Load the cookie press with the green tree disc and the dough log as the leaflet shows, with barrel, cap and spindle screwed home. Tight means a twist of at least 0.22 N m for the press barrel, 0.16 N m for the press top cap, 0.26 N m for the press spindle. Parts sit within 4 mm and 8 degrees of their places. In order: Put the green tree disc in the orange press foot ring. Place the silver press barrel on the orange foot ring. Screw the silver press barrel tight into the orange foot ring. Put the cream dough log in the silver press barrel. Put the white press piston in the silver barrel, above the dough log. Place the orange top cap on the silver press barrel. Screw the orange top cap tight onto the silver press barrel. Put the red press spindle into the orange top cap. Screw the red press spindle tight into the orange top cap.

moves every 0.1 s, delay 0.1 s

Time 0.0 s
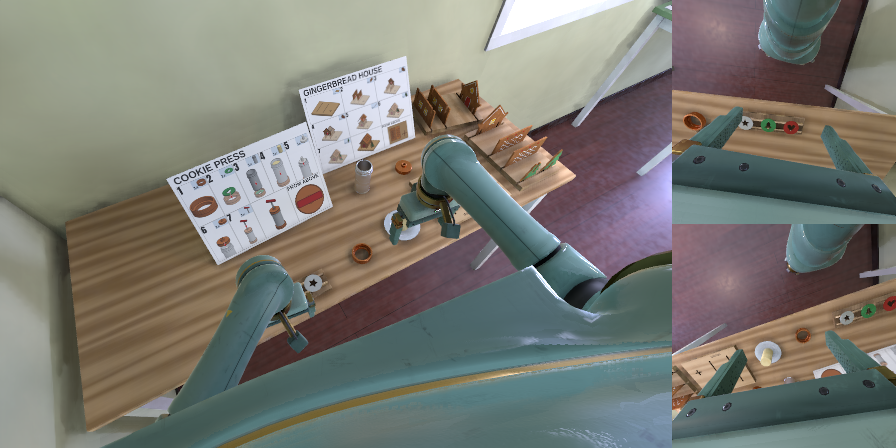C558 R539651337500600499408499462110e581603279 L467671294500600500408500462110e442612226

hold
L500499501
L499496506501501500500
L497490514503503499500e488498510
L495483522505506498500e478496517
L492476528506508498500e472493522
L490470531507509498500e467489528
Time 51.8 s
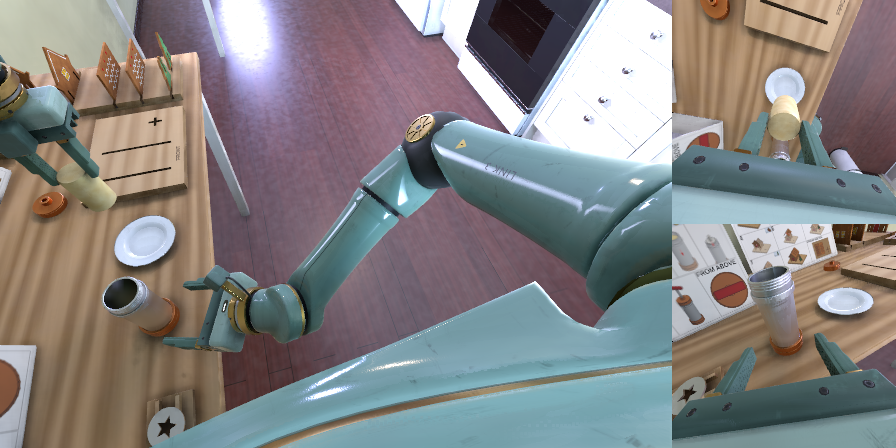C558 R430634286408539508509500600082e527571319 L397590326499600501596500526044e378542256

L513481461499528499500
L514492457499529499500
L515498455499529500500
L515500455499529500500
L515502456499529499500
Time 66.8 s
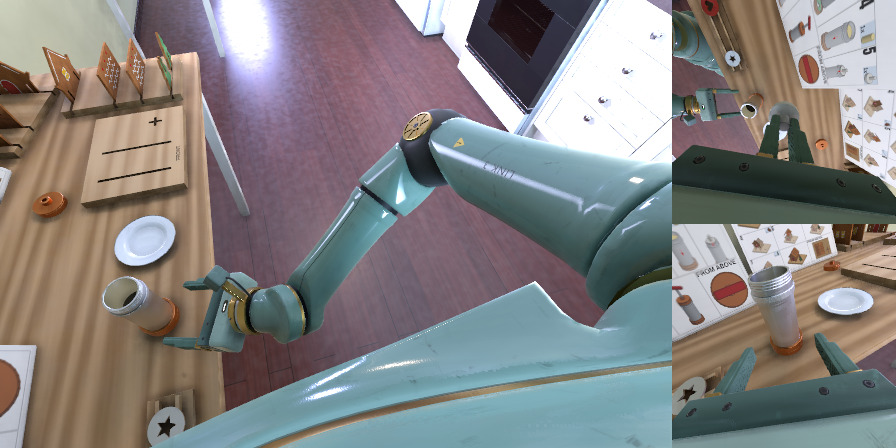C558 R430634286408539508509500600082e526570320 L390559274499600500403499524013e362528216

L548503537
L547508537
L541522532500500499500
L533538524
L520551514
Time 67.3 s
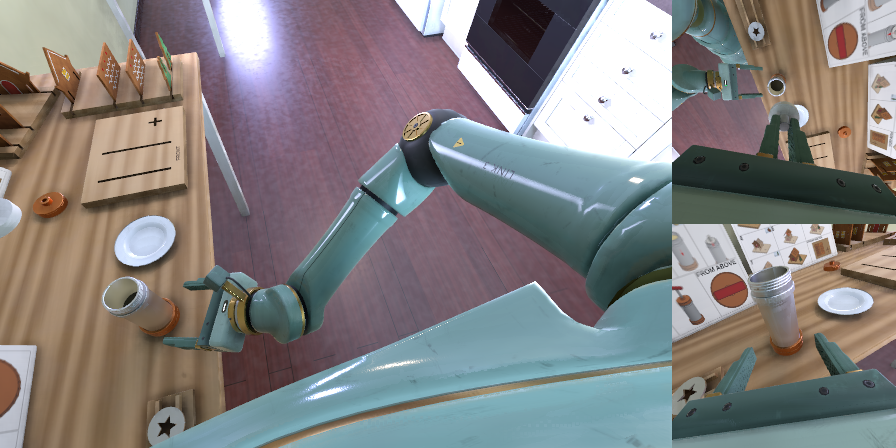C558 R430634286408539508509500600082e526570319 L412563291499600499403499524013e367526238

L509558505e502543506
L503560500e501546498
L501558499
L501547499
L501534499
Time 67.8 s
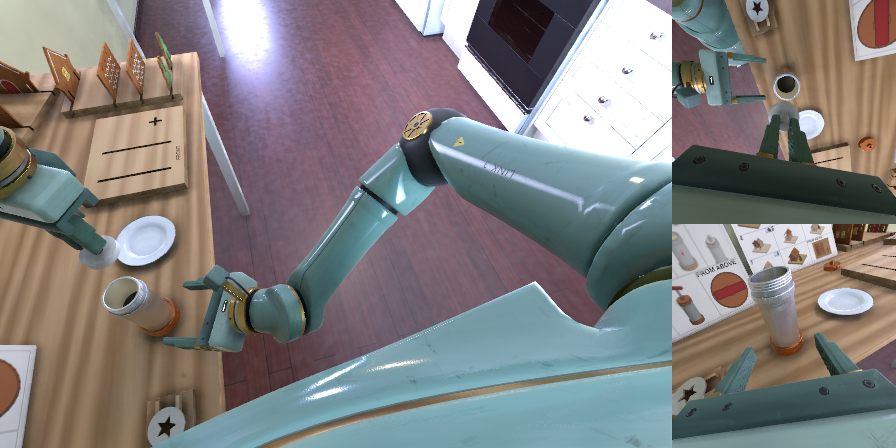C558 R430633286408539508509500600082e526570320 L417593296500600499403500524013e370546242

L501518499
hold
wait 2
L500500499
hold
hold
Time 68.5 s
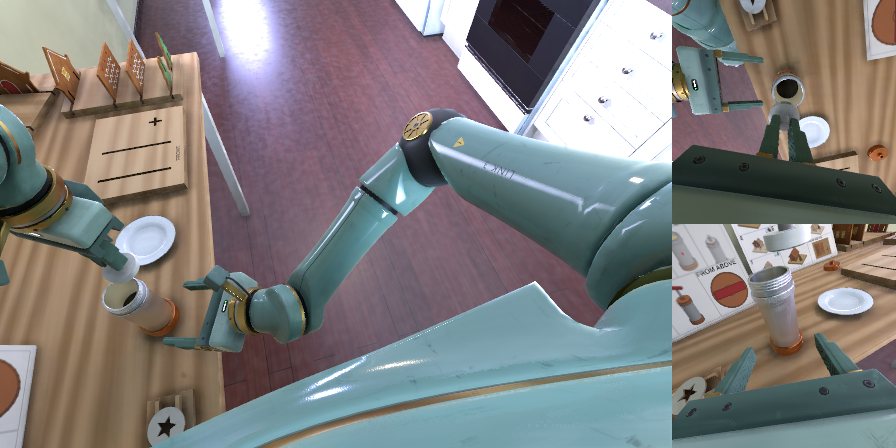C558 R430634286408539508509500600082e526570320 L417602295500600500403500524013e370552241

hold
L498503492
L496508484
L496511482
L497511486
L498508493
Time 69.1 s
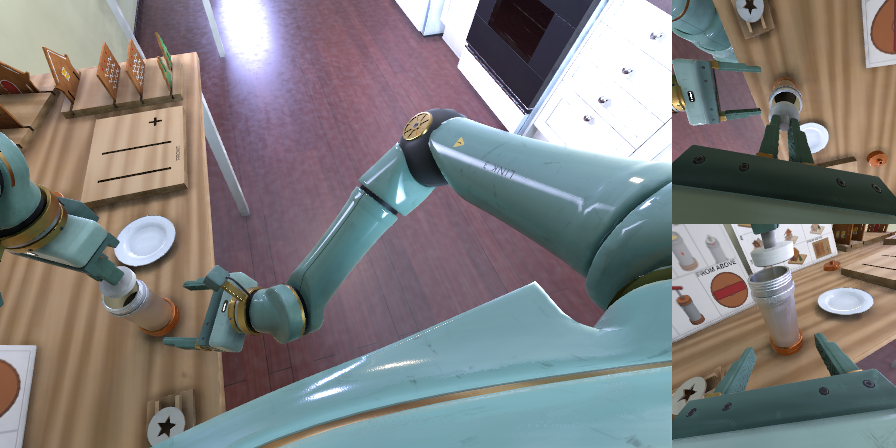C558 R430634286408539508509500600082e526570320 L416605290500600500403500524013e369553236

L499506498
L500505499500500501500
L500505499
L500503500
L500501500
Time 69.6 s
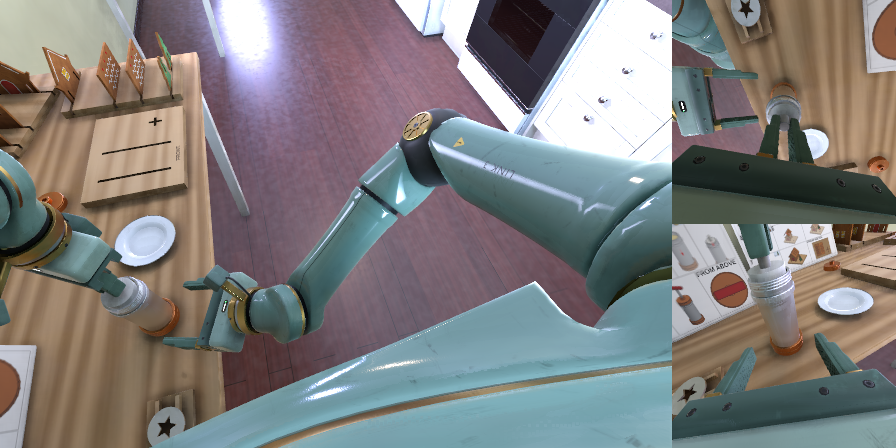C558 R430634286408539508509500600082e526570320 L415609288499600500403499524013e368555234

hold
hold
L501509499
L501518499
L500521500
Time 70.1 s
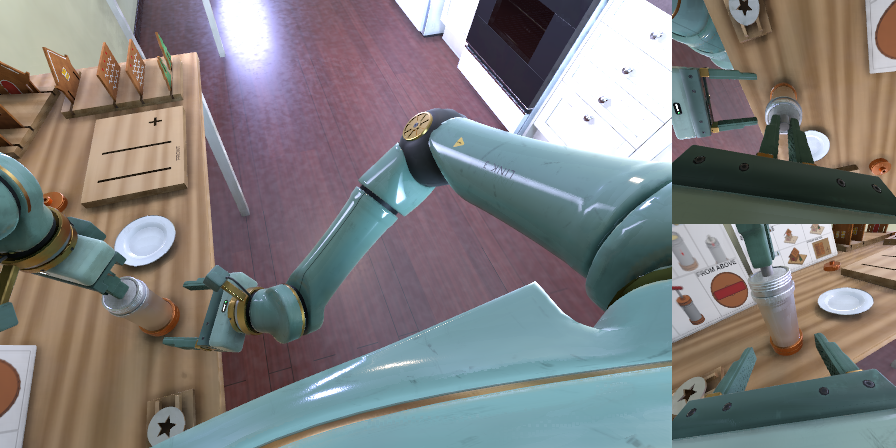C558 R430634286408539508509500600082e526570320 L416612288499600500403499524013e369556234

L500518500
L500511499
L500504499500500500514
L500500500500500500505
hold
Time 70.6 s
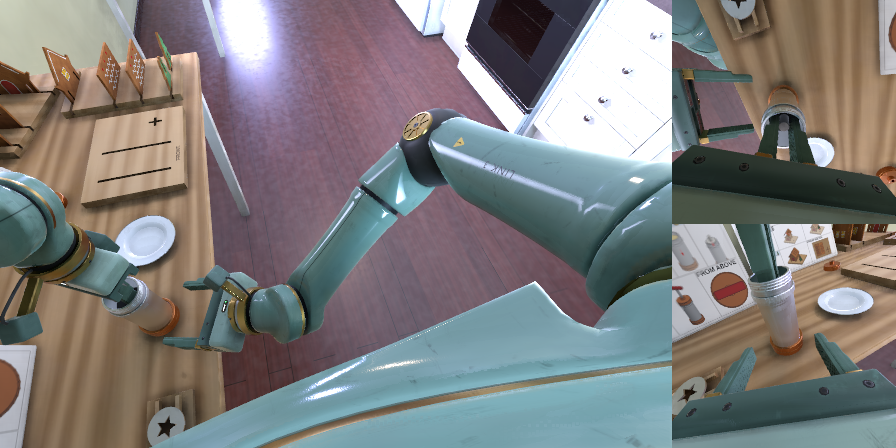C558 R430634286408539508509500600082e526570320 L415618288499600500403500524025e370561233

hold
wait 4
R510496503 L500487499
R521492508 L500475500
R532488513 L496471502500496500500e496487501
R539486516e545491514 L489475504500490500500
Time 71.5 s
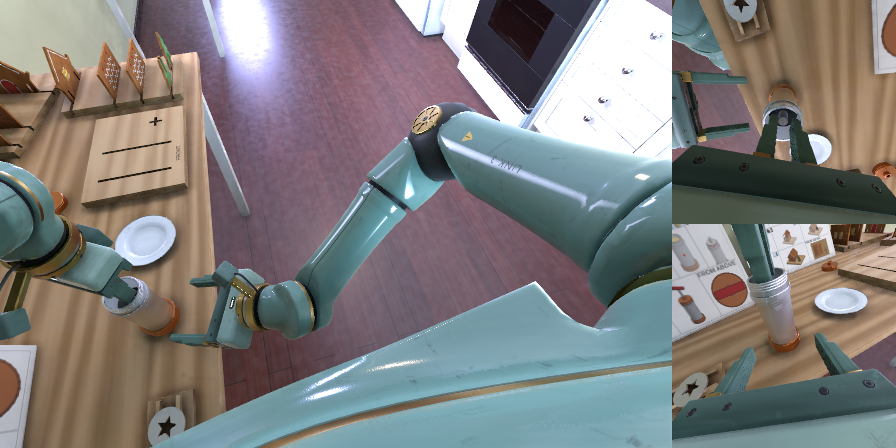C558 R434632288408539508509500600082e530569322 L415613288499600500403499524018e369558233

R542485517e551490512 L475485509500480500500
R541485516e552489509 L463495514500472500500
R532488513e544493504 L458500516500468500500
R522492509e531495501 L456500517500466500515
R512495505e516496500 L456499517500466500500
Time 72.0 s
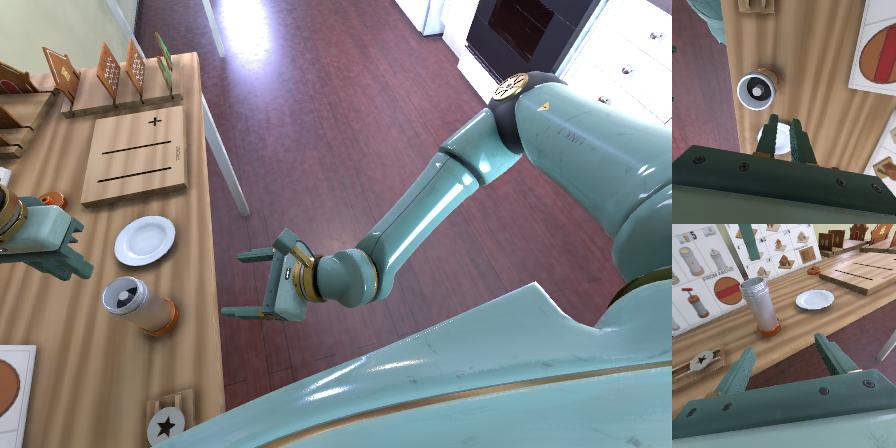C558 R455624296408539508509501600082e557563328 L398606295500600499402500478018e366552230

Re505499500 L457499516500466500529
L457501516500466501500
L457503516501466501516
L459506515501465501500
L462511514501464501515
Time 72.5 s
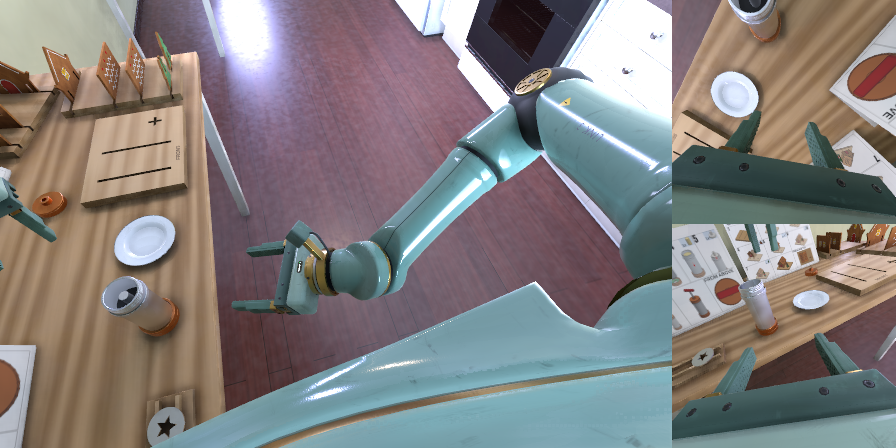C558 R457623297408539508509500600082e558562328 L377607303501600499430500428065e366550231

R500500499 L465519513500464501500
L470528512500465501500
L478537509500467502500
L487543505501471502500
L494538502501479501500
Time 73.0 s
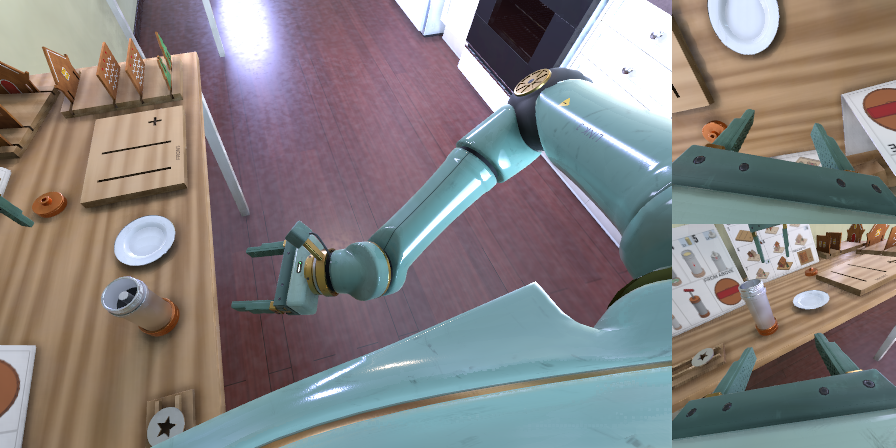C558 R457623297408539508509500600082e558562327 L360619309501600499489499401080e370554238

L498528500501487501500
L501516499501493501500
hold
hold
L500499500
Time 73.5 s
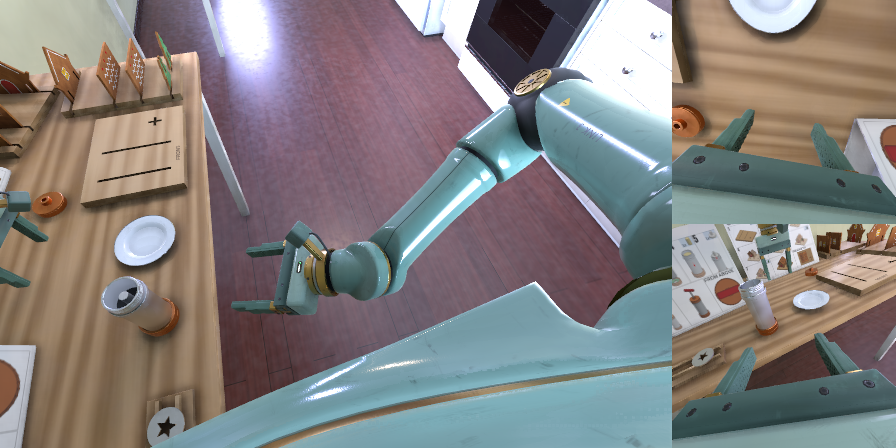C558 R457623297408539508509500600082e558562328 L358632309500600500513500401080e373560240

hold
B501500501
B504499501
L500500500 B507498502
B510497504
B513496505
